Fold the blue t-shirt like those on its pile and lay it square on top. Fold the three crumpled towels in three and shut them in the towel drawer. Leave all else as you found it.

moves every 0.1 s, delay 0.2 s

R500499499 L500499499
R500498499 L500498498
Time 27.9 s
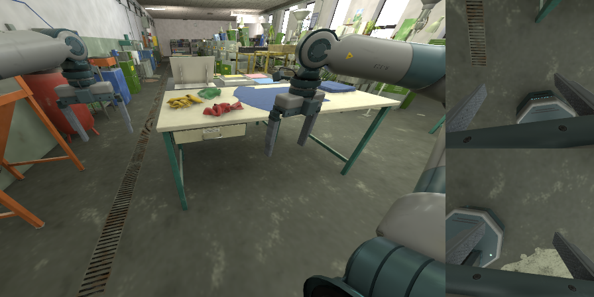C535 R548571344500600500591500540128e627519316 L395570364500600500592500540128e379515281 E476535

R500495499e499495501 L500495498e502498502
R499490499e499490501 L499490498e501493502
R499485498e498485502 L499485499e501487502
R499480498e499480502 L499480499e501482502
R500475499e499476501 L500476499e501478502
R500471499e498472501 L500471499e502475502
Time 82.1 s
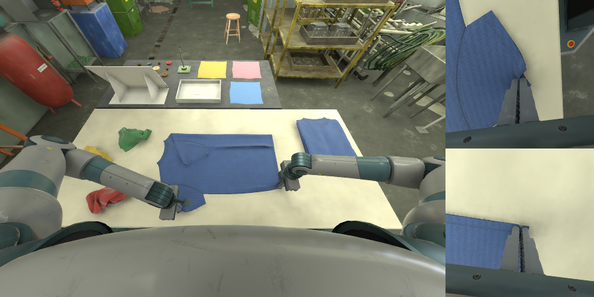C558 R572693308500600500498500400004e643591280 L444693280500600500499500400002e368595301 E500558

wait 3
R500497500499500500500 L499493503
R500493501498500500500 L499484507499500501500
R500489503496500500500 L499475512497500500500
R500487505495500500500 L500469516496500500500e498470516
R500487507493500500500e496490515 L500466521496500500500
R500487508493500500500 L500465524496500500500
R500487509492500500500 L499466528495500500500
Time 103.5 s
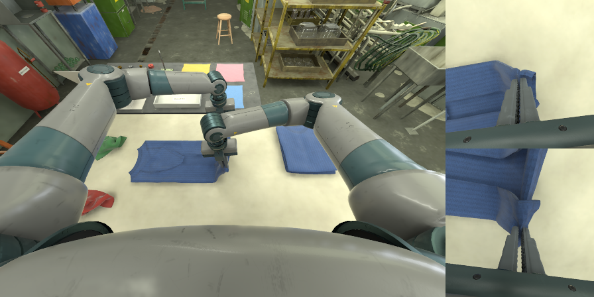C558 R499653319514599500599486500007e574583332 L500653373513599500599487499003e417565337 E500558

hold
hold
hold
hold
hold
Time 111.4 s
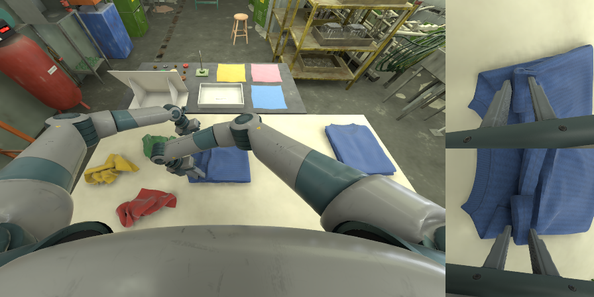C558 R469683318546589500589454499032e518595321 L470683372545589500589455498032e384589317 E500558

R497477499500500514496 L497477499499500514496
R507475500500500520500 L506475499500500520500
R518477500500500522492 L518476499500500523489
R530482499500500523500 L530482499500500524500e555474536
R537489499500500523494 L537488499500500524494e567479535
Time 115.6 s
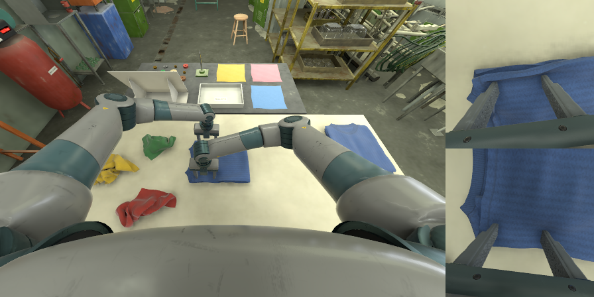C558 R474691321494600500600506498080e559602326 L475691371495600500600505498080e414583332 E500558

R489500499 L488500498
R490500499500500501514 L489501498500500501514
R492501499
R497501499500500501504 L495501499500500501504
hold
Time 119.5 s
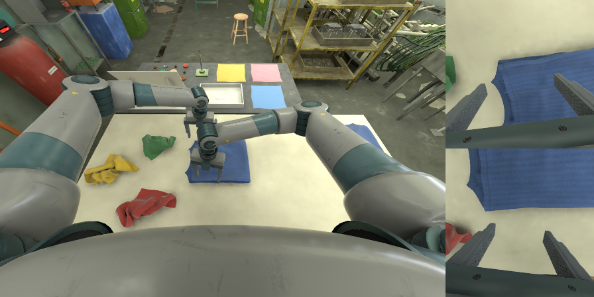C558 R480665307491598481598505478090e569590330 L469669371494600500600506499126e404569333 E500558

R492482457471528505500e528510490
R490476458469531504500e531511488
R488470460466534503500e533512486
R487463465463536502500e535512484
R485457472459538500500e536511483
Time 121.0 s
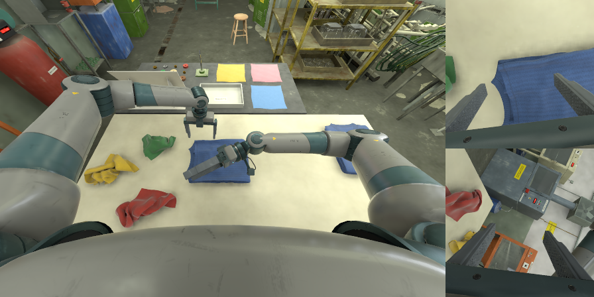C558 R467621296408513462496403478090e610600309 L469669371494600500600506499126e404569333 E500558

R521503575436540494500
R523514573437539494500
R525525566439538494500
R525533558441537493500
R526539547444535492500
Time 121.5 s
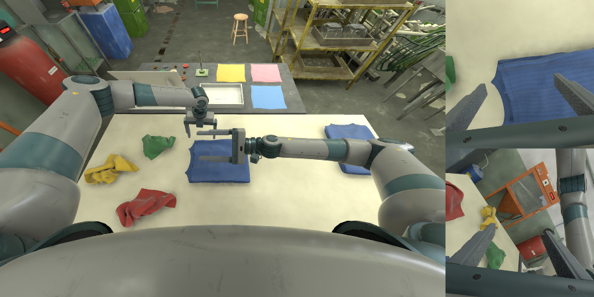C558 R475620327401510512501427568090e622599300 L469669371494600500600506499126e404570333 E500558

R527543536448534492500
R528546525451533491500
R530547514454532489500
R533546504457530488500e493487515
R536545495460529487500e493485516
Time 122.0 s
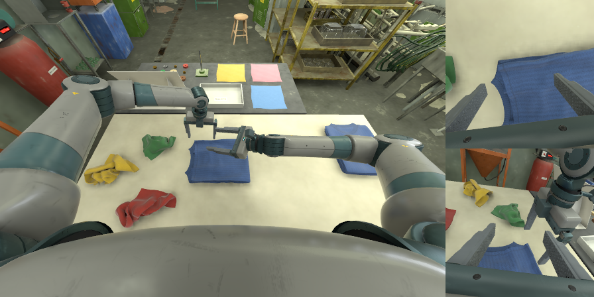C558 R487638345418541539541494591090e624596301 L469669371493600500600507499126e404570333 E500558

R538542489463528486500e493485516
R540538482466527485500e493486514
R541533477469526484500e493486514
R542528473472524483500e493487513
R542522471475522483500e493488512
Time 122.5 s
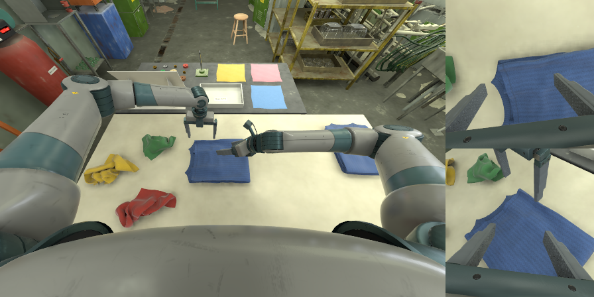C558 R503656342445576535576528559090e622591305 L469669371493600500600507499126e404569333 E500558

R541517470477520483500e493487512
R539512471480518483500
R536508472483516484500
R534505473485514484500
R530502475488513486500e494492508
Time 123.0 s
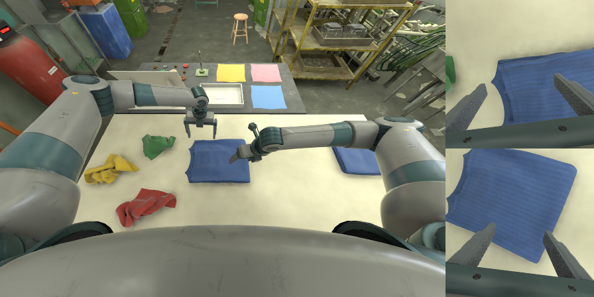C558 R520664330474595517595522522090e621586309 L469669371493600500600507499126e404569333 E500558

R527500478490511487500
R522498482492509489500
R518498485493507491500
R514498488494505493500
R510498492496503495500
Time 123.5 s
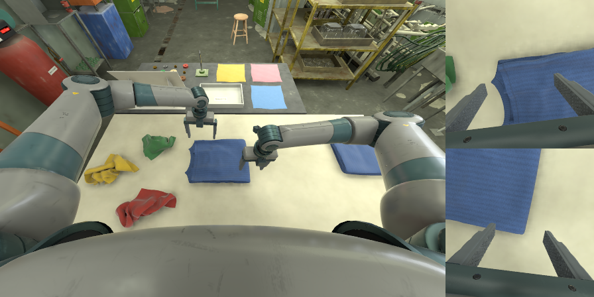C558 R532665321494600504600506503090e619584312 L469669371493600500600507499126e404569333 E500558

R505498495
hold
R500499498
hold
hold
hold
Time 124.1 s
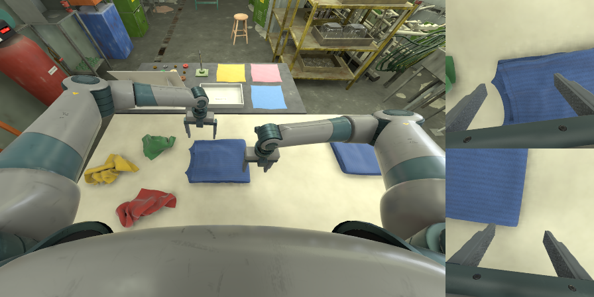C558 R535665318500600500600500499090e618583313 L469669371494600500600507499126e404569333 E500558

hold
R498499499
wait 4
R499502499500500500496 L511499499500500499493
R498505500500500501490 L523499499500500499481e520501506
R498510500 L538499499500500498500e532503509
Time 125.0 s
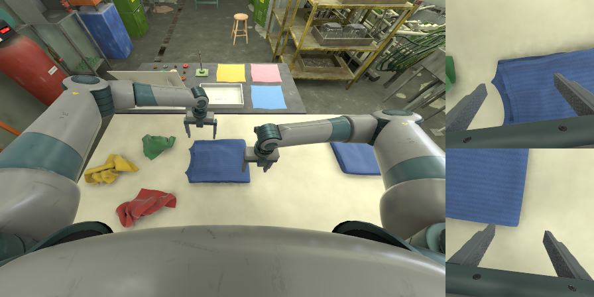C558 R535665318500600500600500499090e618583313 L469669371494600500600506499126e404569333 E500558

R498512500500501502494 L549499500500500498488e541505510
R498514500500501502500 L555500500500500497500e543509508
R497514500501500503494 L557501500500500497487e546509507
R497514500501500503500 L556501500501500497500
R497514500501500503494 L555501500501500497490
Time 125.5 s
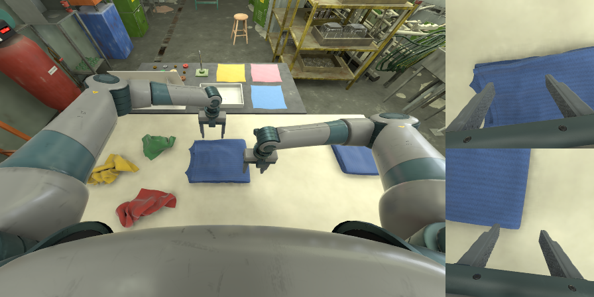C558 R534670319498600499600502498068e618585312 L486669371496600500600504499083e415571336 E500558

R496515500 L553503499501500499500
R496515501500500502494 L552506499500500501490
R496514500500500503500 L550511500500500503500
R497514500500500503494 L549516500501500504490e568513492
R497514500 L548523499501500505500
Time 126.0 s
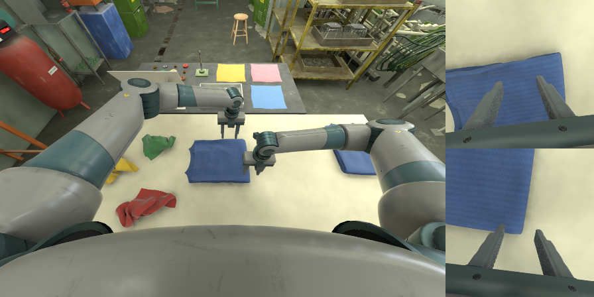C558 R533676319494600500600506498056e618589310 L509671372498600499600502499062e436575337 E500558

R496514500500500502500 L547526499501500505496
R496512500500500502500 L538524499501500504500
R497510500 L528520499501500503500
R498513500501500501500e499504499 L515520499
R498519500501500501497 L506522499
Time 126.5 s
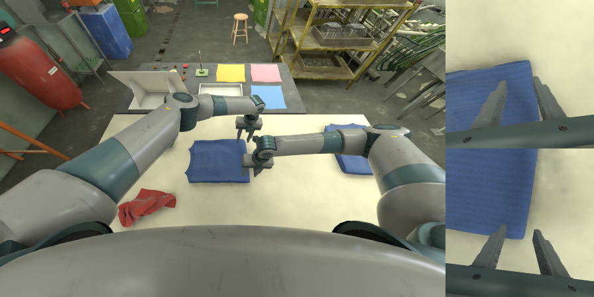C558 R531683320491600500600509498050e618593308 L528681372491600499600509499048e465582331 E500558

R498522499 L500523499
R499520499 L499520499
R499516499 L499516499
R500512499 L499511499
L499506498
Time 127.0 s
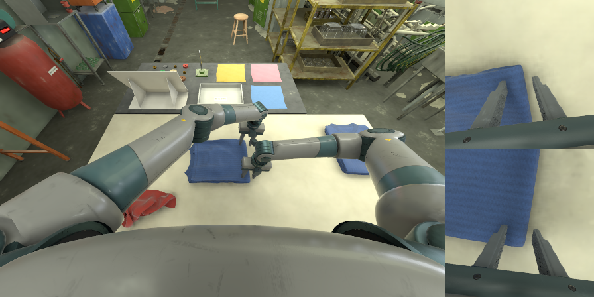C558 R531690320490599500599510498047e617596306 L532690372490599499599510499048e476588324 E500558

L499502498
hold
hold
R498502499500500501500 L497501499500500501500
R496501499500500502496 L495500499500500503495
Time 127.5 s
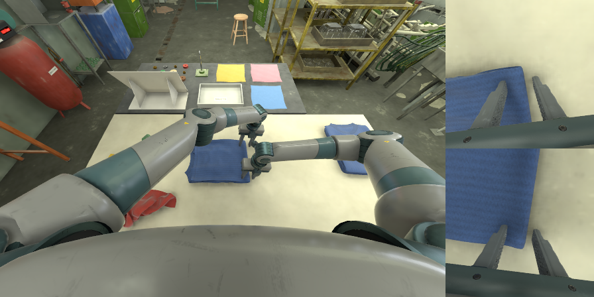C558 R531692320489599501599511498047e617597306 L532692372489599500599511499048e478590323 E500558

R495501499500500503500 L494500498500500504500
R495501499500500503493 L493500498500500504493
R494501499500500504500 L493500498500500504500
R494501499500500505493 L494500498500500504493
R494500499500500506500 L494499498500500503500
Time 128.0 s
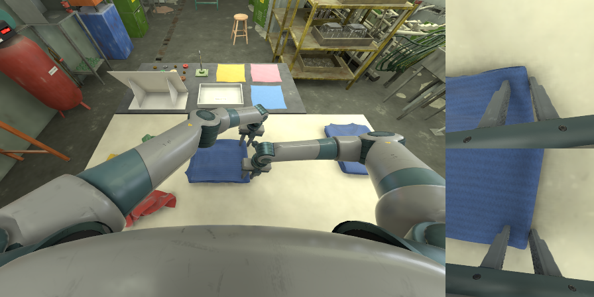C558 R529692320485599501599515498036e618598305 L530692372485599500599515499036e481591321 E500558

R494500499500500505492 L495500498500500503492
R494500499500500505500 L495499498
R495501499500500503494 L494500497500500502493
R495500499 L493499498
R496500498500500501500
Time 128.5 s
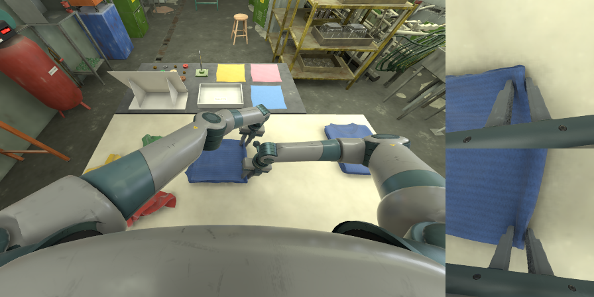C558 R527692320477597501597523498017e620598303 L529692372480598500598520499017e485591319 E500558

R496500498500500500497
hold
L496500498
hold
hold
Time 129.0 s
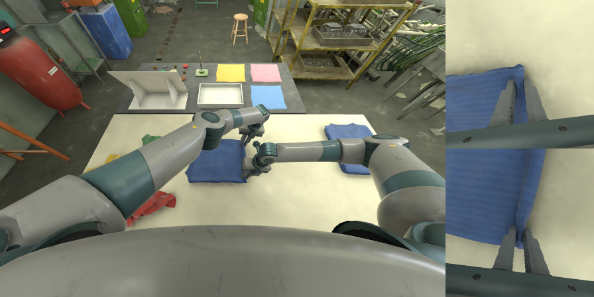C558 R526692320476597501597524498015e620598303 L528692372479598500598521498017e484591319 E500558

hold
R499499499 L498498498
hold
hold
L498500498500500500497
L498499498500500500509
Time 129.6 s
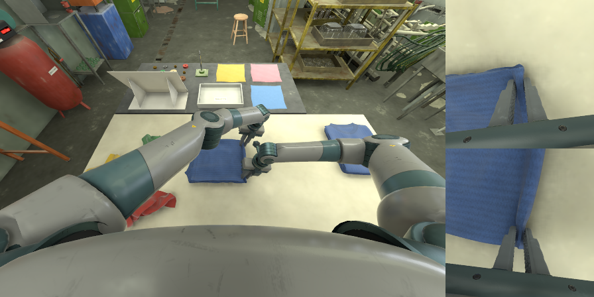C558 R526692320476597501597524498015e620598303 L528692372479598500598521499017e484590320 E500558

R499500499500500500494 L498499498500500500495
hold
hold
hold
R499500499500500500495 L498500498500500500495
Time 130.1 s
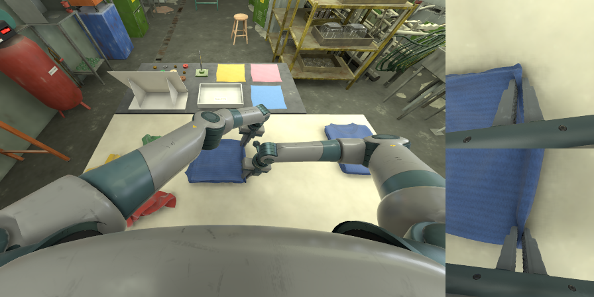C558 R526692320476597501597524498010e620598303 L528692372479598500598521498010e484590319 E500558

R499500499500500500495 L498500498500500500495
hold
R500501499
hold
hold
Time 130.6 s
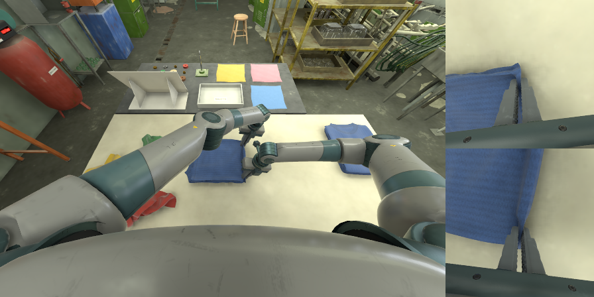C558 R526692321476597501597524498007e620598303 L528691372479598500598521499007e485591319 E500558

R497494499500500499500 L495493498
R494486498500500498500 L491485499
R490475498500500497500 L486475499
R486467498500500497500 L482466499
R483460498500499497500 L479459498500500499500
R480456498500499497500e484482523 L477454498500500498500e454470526
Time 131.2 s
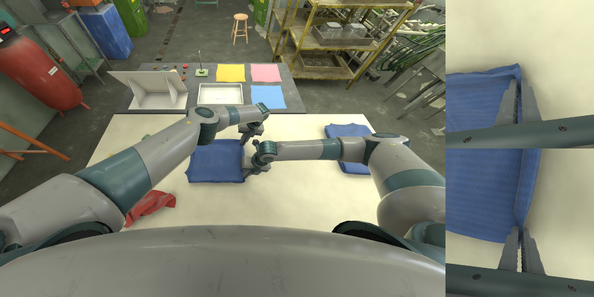C558 R525688320477597501597523498007e619597304 L526688372479598500598521498007e478588323 E500558

R477454498500499497500 L476452499500500497500e453468523
R476453499500500497500 L474452499e455468519
R474454499500500497500 L474453499499500497500e458471516
R474455499499500497500 L473453499e460473512
R473455499499500497500 L472453499499500497500e461472511
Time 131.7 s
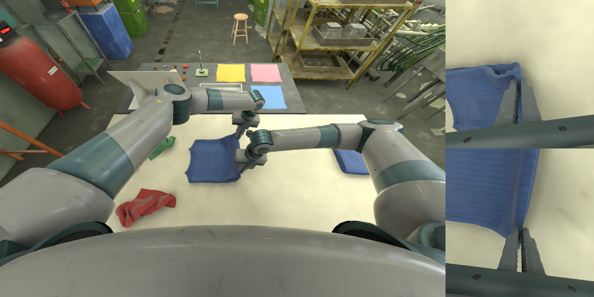C558 R517670320481598501598519499007e613590313 L518670372482598501598518498007e458576334 E500558

R472456499500500496500 L472454499500500497500
R471457498500500496500 L470455499500499497500
R469458499500500496500 L469456499500500497500
R469458499500500496500 L468457499499500496500
R468458499500500496500 L468457498499500496500
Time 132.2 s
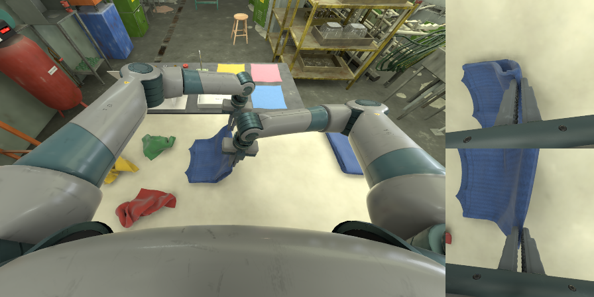C558 R506651320486599501599514498007e600582324 L507652372486599501599514498007e440564339 E500558

R468458498500499496500 L468457499499500496500
R469458498499499496500 L468457498499500497500e463474497
R470458499499500496500 L469456499500500496500
R470457499500500496500 L470455499500500496500
R470455499500500496500 L471454498500500496500
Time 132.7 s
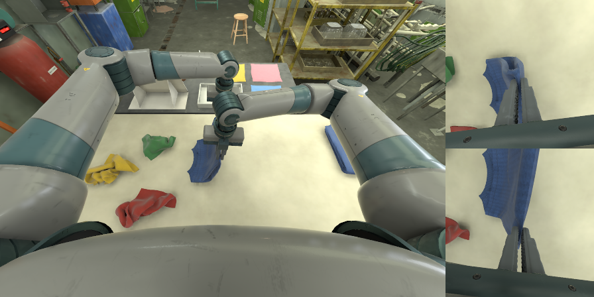C558 R493634320491600501600509499007e582572334 L494634372491600500600509498007e422554339 E500558

R470454498500500496500e460464510 L471453498499500496500
R474454498500500496500 L474453498499500496500
R480454499500499496500 L478453499500499496500
R492452499500495497500 L486452500500495497500
R505450500500491498500e499457500 L492450501500491499500e493473495
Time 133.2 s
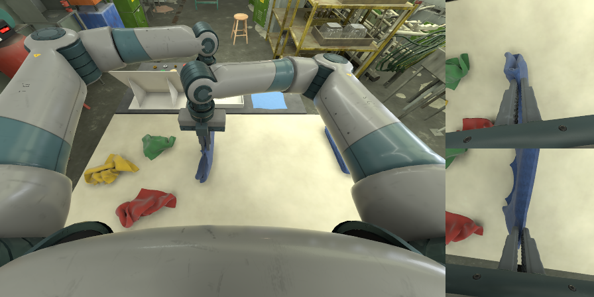C558 R481616320497600500600503498007e565558339 L482616372498600500600502498007e406544336 E500558

R519453502500488499500e516453498 L497452501500487500500
R529458503500485500500e528459496 L500457500500485500500
R535470505500483500500 L503469499500484500500
R537480506500482500500 L505481499500483500500
R541489508500482500500 L508489500500482500500
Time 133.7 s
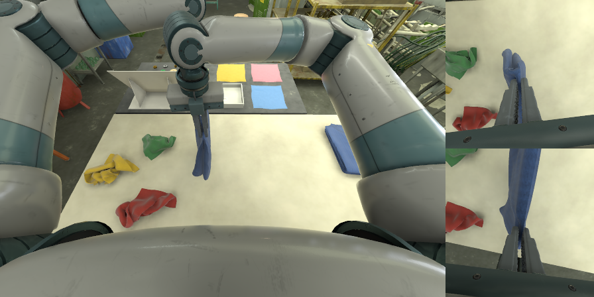C558 R483596321500600500599500511007e565539339 L477596373500600500599500511007e402533333 E500558

R544493510500481500500e547496491 L511493500500481500500
R547495511500481500500e551489487 L514495499500481500500
R548496512500481499500 L517496498500481500500
R549497512501482499500 L518497498501481500500
R548498513502482499500 L519498498503481500500
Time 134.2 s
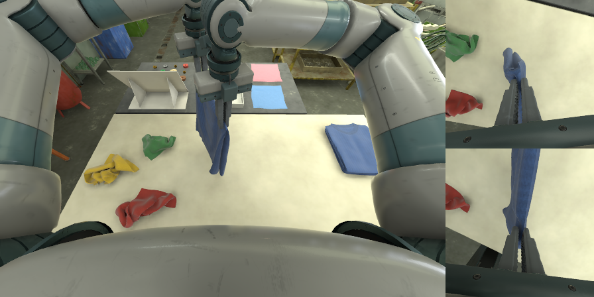C558 R500590325499600500593500537007e583535335 L480590373501600500593499537007e405529333 E500558

R549499515504482499500 L520499499504482500500
R550499517504482499500 L522499498504482499500
R550499518505482498500 L524499497504482499500
R549499518505482498500 L525499496505482499500
R547499519505482498500 L525499496506482499500e519493503
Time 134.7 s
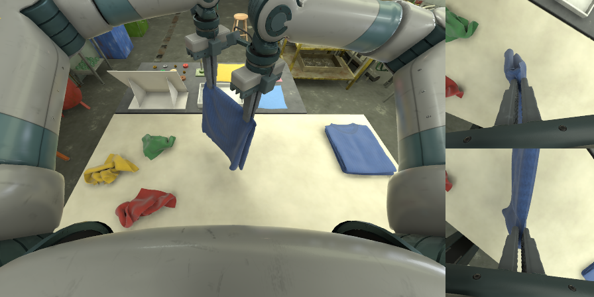C558 R520590332500600504580498560007e604536328 L488590373500600503580498560007e411528335 E500558

R545499520505482498500 L524499496506482498500
R544499521506482497500 L523498496506482498500
R542499522506482497500 L523499496506482497500
R541499523507482497500 L522499496506483497500
R539499524507482497500 L522499496506483497500
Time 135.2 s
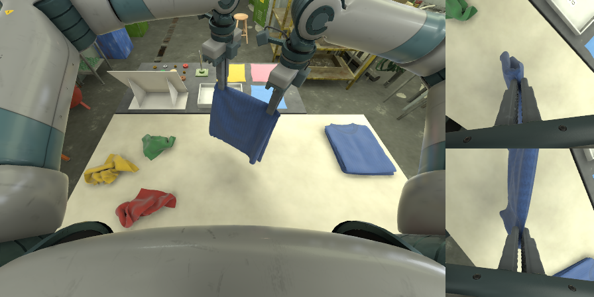C558 R540590340500599511561492579007e621540317 L499590372500599511561491579007e418525336 E500558

R536498524507482496500 L521499496506483497500
R532498524507483496500 L520499495507482497500
R529498525507483496500 L518498496507483496500
R527499525507483495500e514502485 L517498496507483495500
R525499526507483495500e513502486 L516498496507483495500
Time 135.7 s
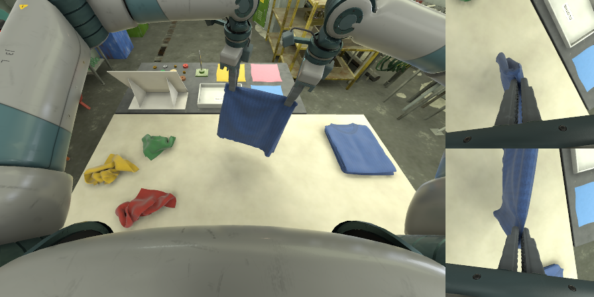C558 R557590351500598520538482591006e633543307 L508590370500598520538482591006e425523337 E500558

R522499525507484495500e512501487 L517499495507484495500
R516498521506487496500e507502492 L517499494506490497500e517535508
R511498514505491497500 L512499496504493498500e516574512
R506498510503494498500e502502498 L503500498502493498500e515591511
R504499509503495498500e501502499 L497500501502492498500e513571506
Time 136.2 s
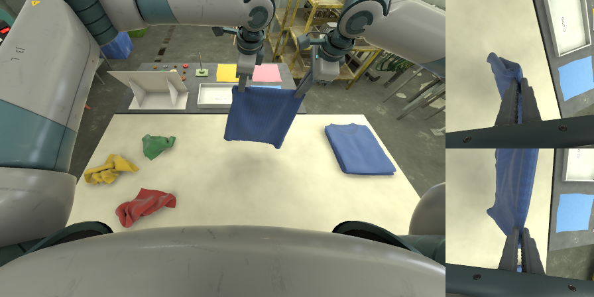C558 R567590362500596529515472595006e639543301 L516590369501595530515471594006e431524338 E500558

R503498508503495498500 L497500501502493498500e512545502
R504498507503494498500e501502498 L501499498503494499500e515538499
R505498507503494498500 L504499497503494499500e522540498
R504497507 L503498497502495499500e518534497
R502500503502497499500
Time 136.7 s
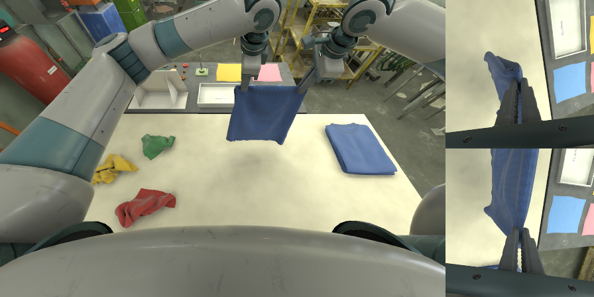C558 R570589366500595532506468594006e640543299 L518589369501595532506468594006e437550340 E500558

hold
hold
hold
hold
hold
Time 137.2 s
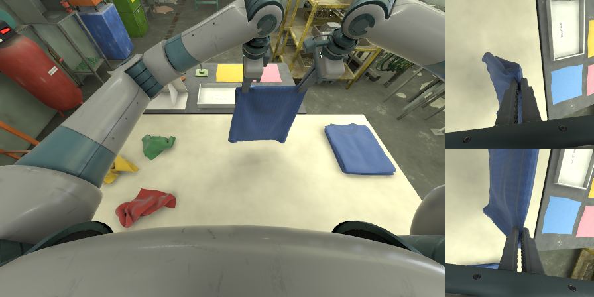C558 R571590368500594535501465594006e640544299 L519590369501594534502466594006e440560339 E500558

hold
L497499498
R498498499
hold
hold
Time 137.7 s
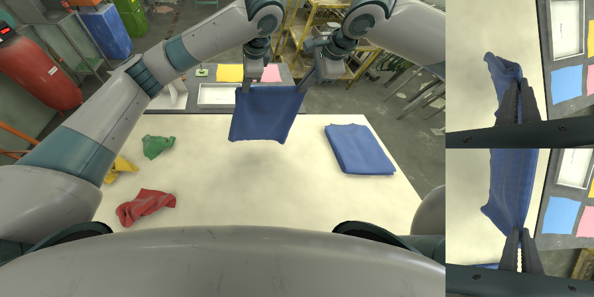C558 R571590368500594535501465594006e640544299 L519590369501594534502466594006e441560340 E500558

hold
hold
hold
hold
hold
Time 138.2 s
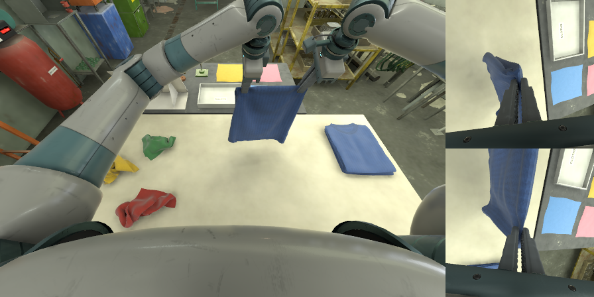C558 R571590368500594535501465594006e640544299 L518590369501594534502466594006e440560340 E500558

hold
hold
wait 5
B500496500
B500490500
B501484500
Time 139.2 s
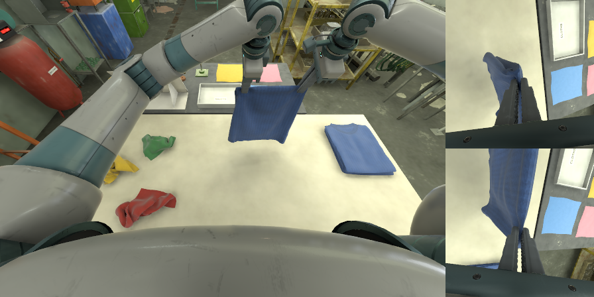C558 R571590368500594535501465594006e640544299 L518590369501594534502466594006e440560340 E500558

B501478500
B501472500
B501466500
R500499498500500500500 B501460500
R500498498 B501455500
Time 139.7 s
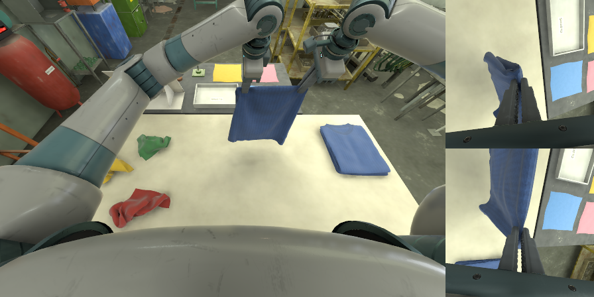C558 R572590368500594535501465594006e641544299 L519590369501594534502466594006e441560340 E500558

B502451500
B502447499
B502443499
B501440500
B502438500
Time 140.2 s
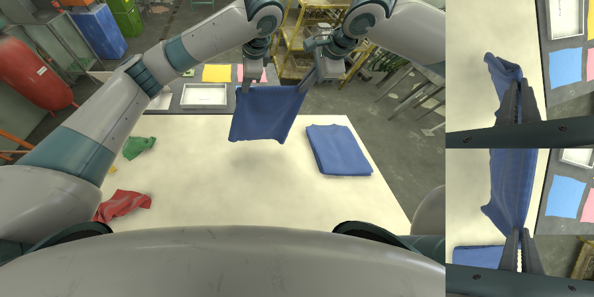C558 R572590368500594535501465594006e641544299 L519590369501594534502466594006e441560340 E500558

L499498498 B502436500
B502435499
B502434500
B502434500
B502435500
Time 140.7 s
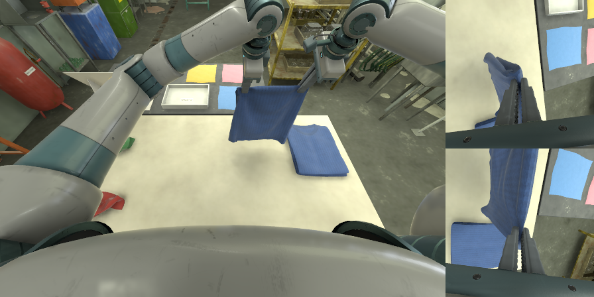C558 R571590368500594535501465594006e640544299 L519590369501594534502466594006e441560340 E500558

B502436499
B502438499
B502441500
B502444500
B502447500
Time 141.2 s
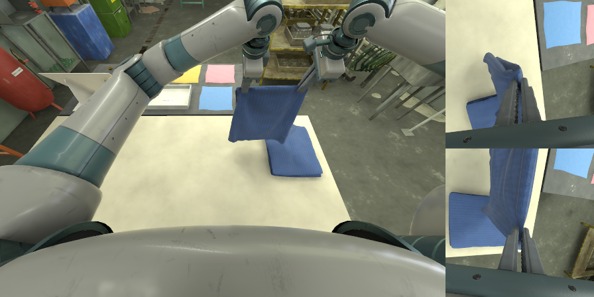C558 R571590368500594535501465594006e640544299 L518590369501594534502466594006e440560340 E500558

B501451500
B501456500
B501462500
B501467500
B501473500
